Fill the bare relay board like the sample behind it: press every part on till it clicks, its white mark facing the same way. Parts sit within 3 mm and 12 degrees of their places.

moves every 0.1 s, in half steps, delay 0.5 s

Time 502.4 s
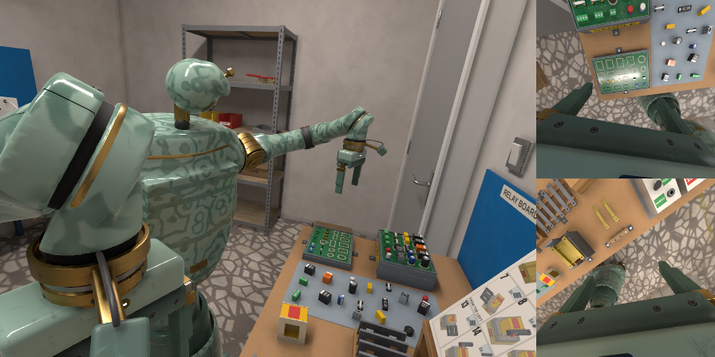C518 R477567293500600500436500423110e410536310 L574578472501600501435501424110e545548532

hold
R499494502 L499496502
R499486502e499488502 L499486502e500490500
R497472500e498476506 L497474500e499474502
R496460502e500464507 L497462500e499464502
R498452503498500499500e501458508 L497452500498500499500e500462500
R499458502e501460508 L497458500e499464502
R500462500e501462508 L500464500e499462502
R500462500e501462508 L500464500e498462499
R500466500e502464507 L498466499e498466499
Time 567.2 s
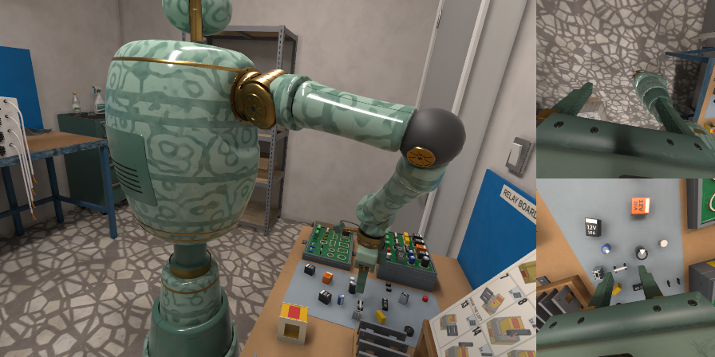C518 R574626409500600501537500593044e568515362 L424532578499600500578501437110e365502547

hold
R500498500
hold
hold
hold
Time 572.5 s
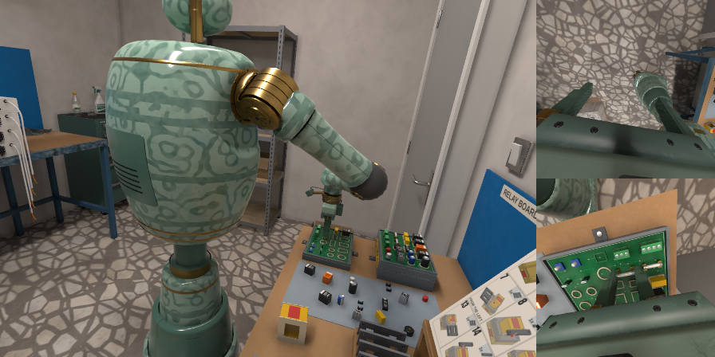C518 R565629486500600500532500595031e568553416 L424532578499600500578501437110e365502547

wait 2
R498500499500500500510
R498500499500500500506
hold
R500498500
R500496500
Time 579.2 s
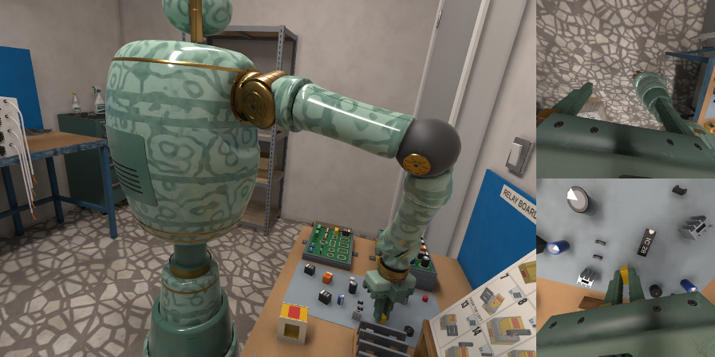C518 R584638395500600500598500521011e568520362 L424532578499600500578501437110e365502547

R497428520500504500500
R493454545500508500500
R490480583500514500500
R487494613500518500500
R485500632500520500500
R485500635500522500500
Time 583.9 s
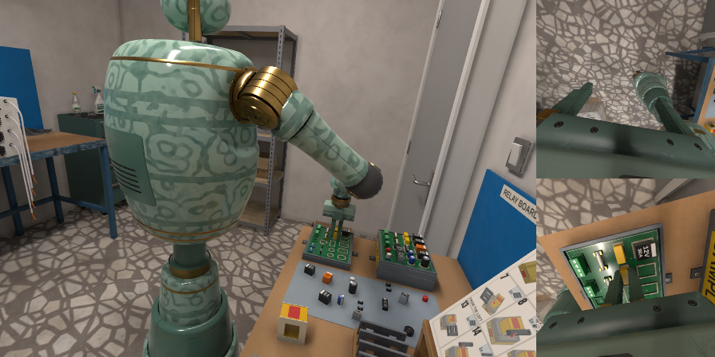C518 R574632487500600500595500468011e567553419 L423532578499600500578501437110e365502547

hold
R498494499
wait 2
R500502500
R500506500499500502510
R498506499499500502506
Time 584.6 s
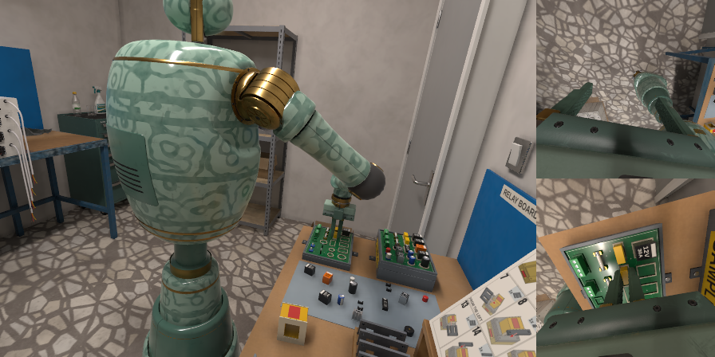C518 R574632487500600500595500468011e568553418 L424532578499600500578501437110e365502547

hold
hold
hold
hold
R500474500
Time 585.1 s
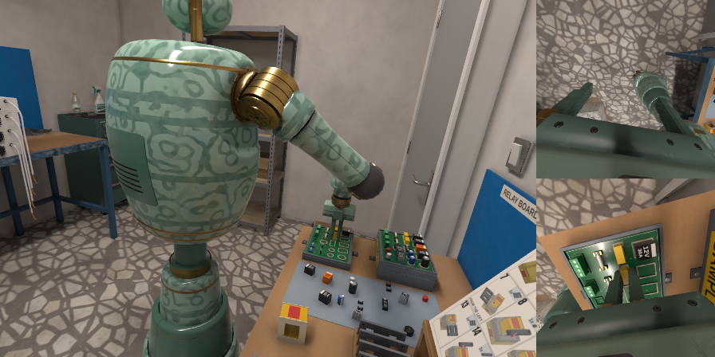C518 R574632487500600500595500468019e567553419 L424532578499600500578501437110e365502547

R498450496500498500500
R491452483500488500500
R478470466500476500516
R462486438500454500500
R448496413500436500500
R439502398499428502500
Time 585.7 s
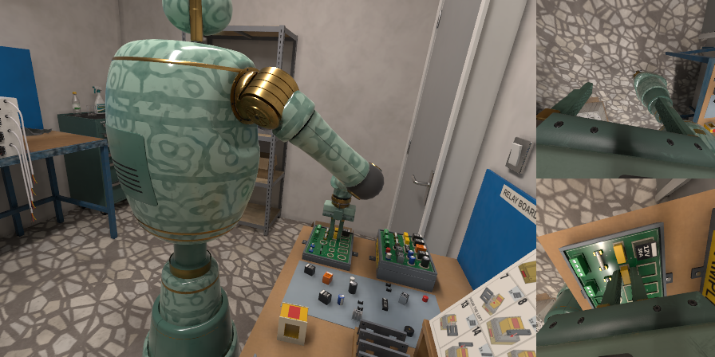C518 R574631487500600500595500468017e568553418 L424532578499600500578501437110e365502547

R438502397499426502500
R438502397499426502500
R438502397499426502500
R440504401499428502500
R445510408500432500500
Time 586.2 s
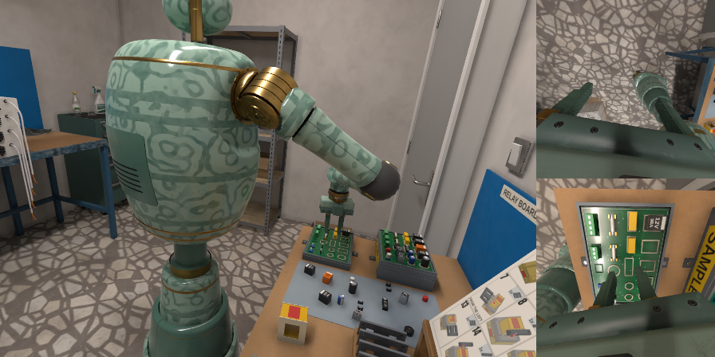C518 R567623475500600500600500498033e571549405 L424532578499600500578501437110e365502547

R458516430500450500500
R474520455499468502500
R489524479
R498524493498496499500
R498518499
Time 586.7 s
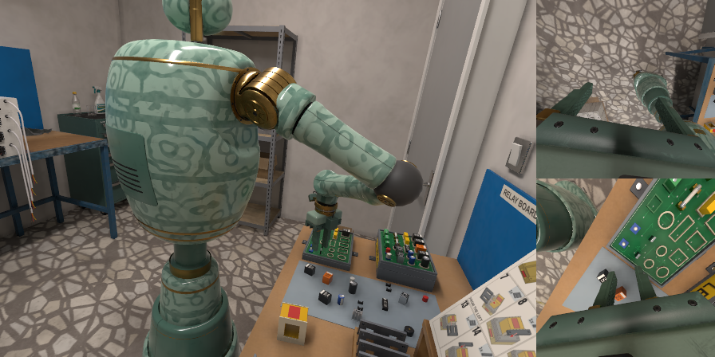C518 R551624449500600500580500560033e571542384 L424532578499600500578501437110e365502547

R499508502500500500500
R500500500
hold
hold
R500500500
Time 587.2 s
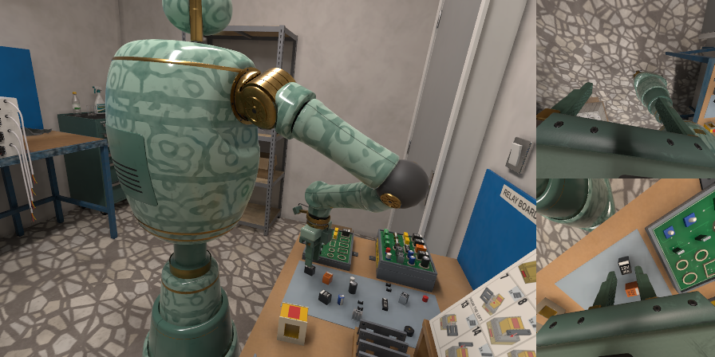C518 R545629438500600500561500579033e569541378 L424532578499600500578501437110e365502547

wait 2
R499510502500498500500
R498522503500496500500
R496528502
R499528502
R500518500
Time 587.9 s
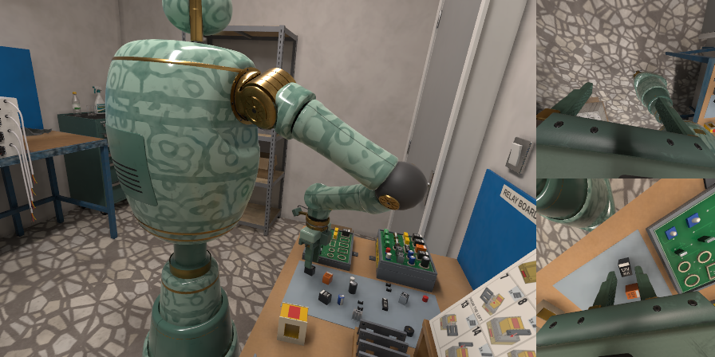C518 R545630438500600500561500579033e569541378 L424532578499600500578501437110e365502547

hold
hold
R500500500500500500467
hold
hold
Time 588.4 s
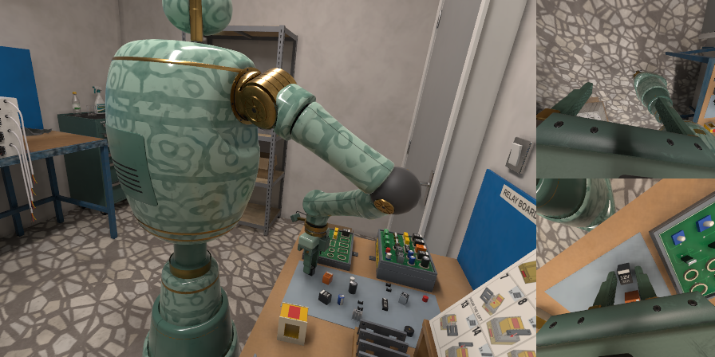C518 R545636439500600500560500580033e568545380 L424532578499600500578501437110e365502547

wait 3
R500460500
R500426500500502500500
R505426506500514500500
R513450515500530500500
R527474531500556500500
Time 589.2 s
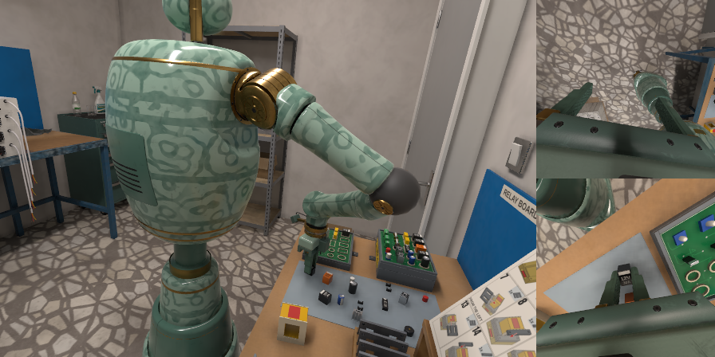C518 R544636439500600500560500580020e568545380 L424532578499600500578501437110e365502547

R537490544500578500500e509506527
R541498549500588500500
R541500549500590500500
R541500549501590498500
R544498548501590498500
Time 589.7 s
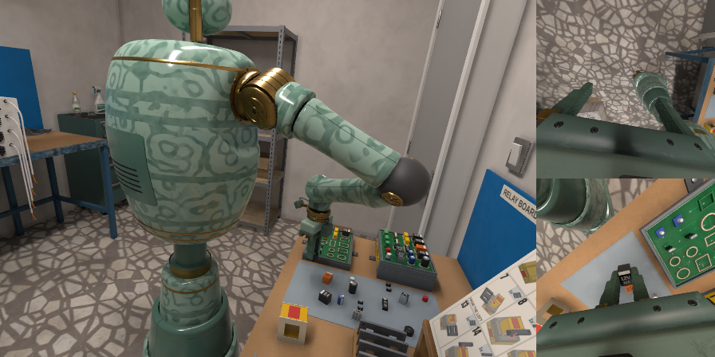C518 R546623440500600500568500574020e570539378 L424532578499600500578501437110e365502547

R544498548500590500500
R542498550502590501500
R541500549501590498500
R541498549501590498500
R542498547501590498500
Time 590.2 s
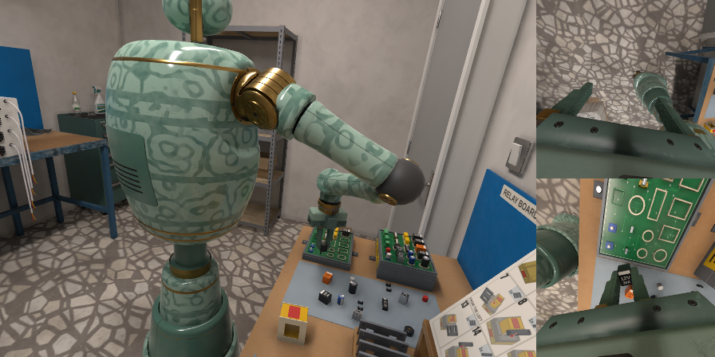C518 R556622453500600500600500507020e572542386 L424532578499600500578501437110e365502547

R544498548501590498500
R541500549501590498500
R542500550501590498500
R542504547500588500500
R537508544503582500500
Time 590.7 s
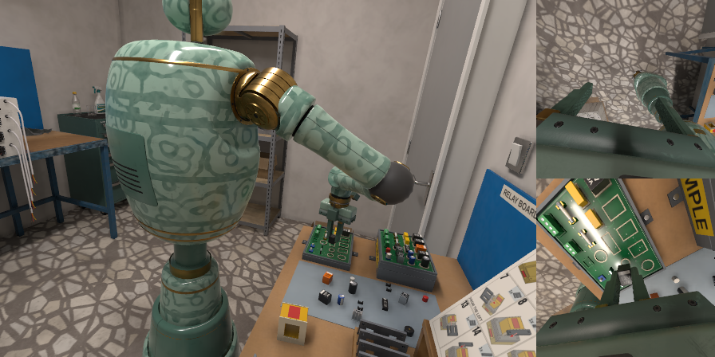C518 R567622465500600500573500432020e572546396 L424532578499600500578501437110e365502547

R529514532501562498500
R519518522501540498500
R508522509501518498500
R502524501
R500516497500500500500
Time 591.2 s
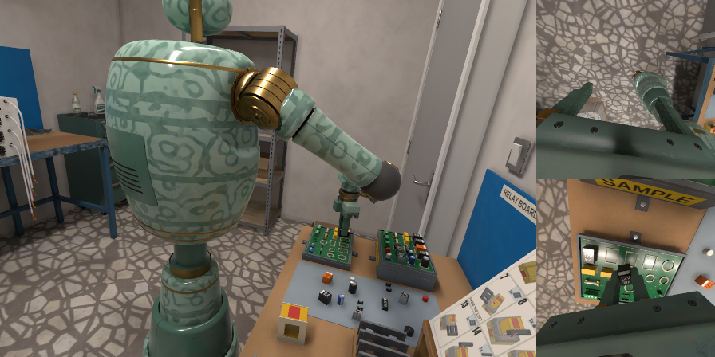C518 R578623478499600499501499400020e571549408 L424532578499600500578501437110e365502547

hold
hold
hold
hold
R500500500
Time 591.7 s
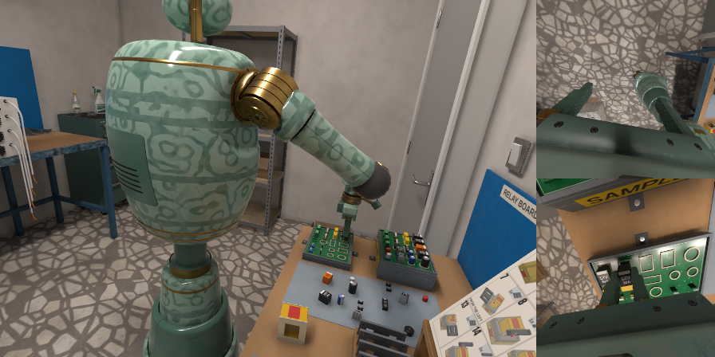C518 R582628483500600500469500405020e569552415 L424532578499600500578501437110e365502547

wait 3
R500500500
R498504499
R497506500
R498508499
R500510500
R501510498
R500506500
hold
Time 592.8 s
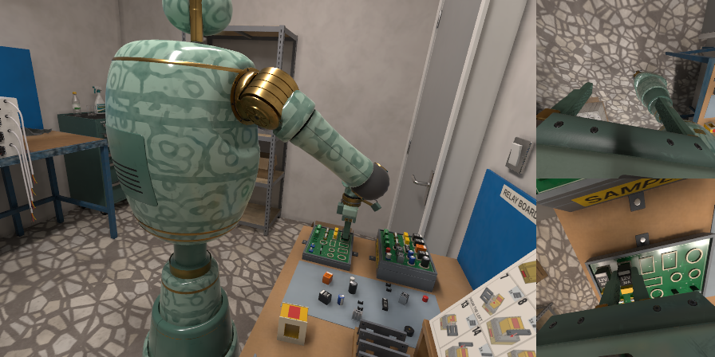C518 R582629483500600500469500405020e569552415 L424532578499600500578501437110e365502547

hold
R501510498
R501518498
R500524497
R500528497
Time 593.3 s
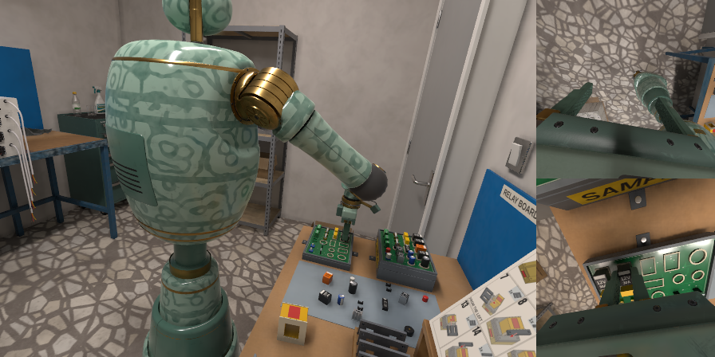C518 R582631483500600500469500405020e568553416 L424532578499600500578501437110e365502547

R500530497500500500500
hold
hold
hold
hold
R498510499
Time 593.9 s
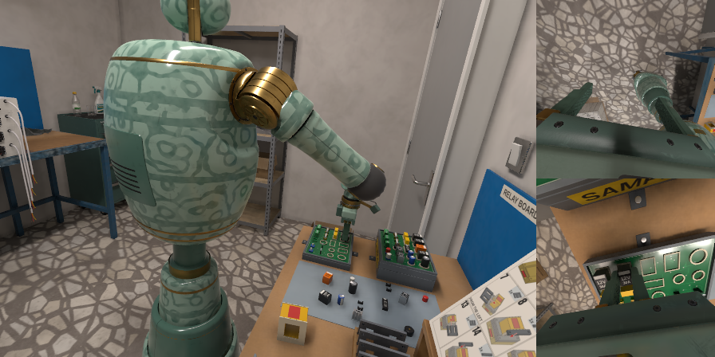C518 R582631483500600500468500405020e568553416 L423532578500600500578501437110e365502547

R498494499
R498492499
R498492499
hold
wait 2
R500502500
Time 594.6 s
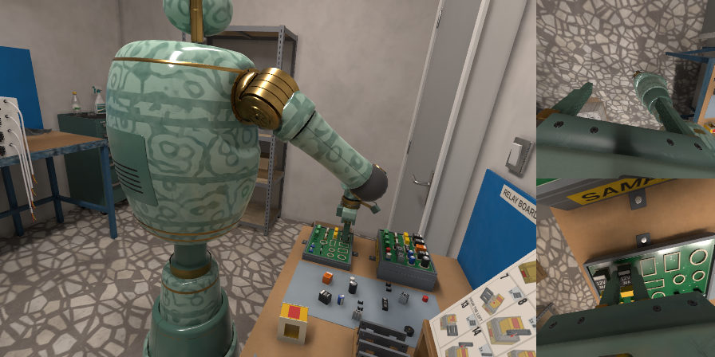C518 R582631483500600500468500405020e568553415 L424532579499600500578501437110e365502547

R500506500500500500510
R498504499500500500506
hold
hold
hold
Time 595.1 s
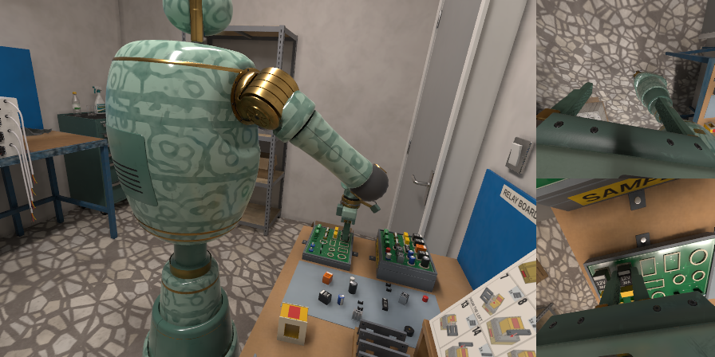C518 R582631483500600500468500405020e568553415 L424532578499600500578501437110e365502547

hold
hold
hold
R500474500
R500450497
